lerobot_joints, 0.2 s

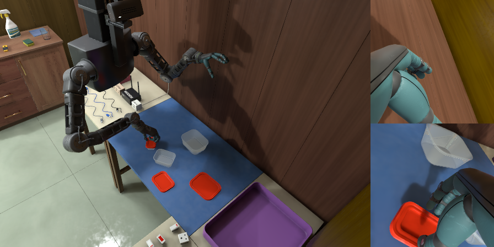R joints 34 42 -89 123 2 -62 63, 325 -36 61, 1 0 -100, 86 52 1, 42, tips 15 18 124, 24 75 125, 6 75 125, -10 40 66. L joints 18 25 0 130 16 -41 28, 590 242 557, 88 -28 -38, -43 -10 -90, 96, tips 15 12 123, 21 -106 124, 4 -106 125, -13 -107 122. Torso joints 449. Base. Camera 1040 -880 1312, -35 62 -70, 84 54 6
{"right_j1.pos": 33.9, "right_j2.pos": 42.2, "right_j3.pos": -88.6, "right_j4.pos": 122.5, "right_j5.pos": 2.0, "right_j6.pos": -62.3, "right_j7.pos": 62.8, "right_grip.pos": 44, "right_thumb_x.pos": 15.1, "right_thumb_y.pos": 18.2, "right_thumb_z.pos": 124.4, "right_index_x.pos": 23.6, "right_index_y.pos": 75.3, "right_index_z.pos": 125.3, "right_middle_x.pos": 6.4, "right_middle_y.pos": 75.2, "right_middle_z.pos": 125.0, "right_ring_x.pos": -10.0, "right_ring_y.pos": 40.5, "right_ring_z.pos": 65.5, "left_j1.pos": 17.7, "left_j2.pos": 25.1, "left_j3.pos": 0.1, "left_j4.pos": 130.2, "left_j5.pos": 15.8, "left_j6.pos": -40.9, "left_j7.pos": 28.1, "left_grip.pos": 100, "left_thumb_x.pos": 15.0, "left_thumb_y.pos": 12.0, "left_thumb_z.pos": 123.1, "left_index_x.pos": 21.1, "left_index_y.pos": -105.7, "left_index_z.pos": 124.2, "left_middle_x.pos": 4.0, "left_middle_y.pos": -106.2, "left_middle_z.pos": 125.3, "left_ring_x.pos": -12.6, "left_ring_y.pos": -106.9, "left_ring_z.pos": 121.5, "t1.pos": 448.8, "forward.pos": 0.0, "left.pos": 0.0, "turn_left.pos": 0.0}

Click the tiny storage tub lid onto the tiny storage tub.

{"right_j1.pos": 32.6, "right_j2.pos": 42.0, "right_j3.pos": -89.2, "right_j4.pos": 120.9, "right_j5.pos": -0.4, "right_j6.pos": -61.0, "right_j7.pos": 64.0, "right_grip.pos": 45, "right_thumb_x.pos": 15.0, "right_thumb_y.pos": 17.8, "right_thumb_z.pos": 124.4, "right_index_x.pos": 23.6, "right_index_y.pos": 76.3, "right_index_z.pos": 125.3, "right_middle_x.pos": 6.4, "right_middle_y.pos": 75.1, "right_middle_z.pos": 124.9, "right_ring_x.pos": -10.0, "right_ring_y.pos": 40.1, "right_ring_z.pos": 65.7, "left_j1.pos": 17.7, "left_j2.pos": 25.0, "left_j3.pos": 0.1, "left_j4.pos": 130.2, "left_j5.pos": 15.7, "left_j6.pos": -40.8, "left_j7.pos": 28.1, "left_grip.pos": 100, "left_thumb_x.pos": 15.0, "left_thumb_y.pos": 12.0, "left_thumb_z.pos": 123.1, "left_index_x.pos": 21.1, "left_index_y.pos": -105.6, "left_index_z.pos": 124.2, "left_middle_x.pos": 4.0, "left_middle_y.pos": -106.2, "left_middle_z.pos": 125.3, "left_ring_x.pos": -12.6, "left_ring_y.pos": -106.9, "left_ring_z.pos": 121.5, "t1.pos": 449.5, "forward.pos": 0.0, "left.pos": 0.0, "turn_left.pos": 0.0}
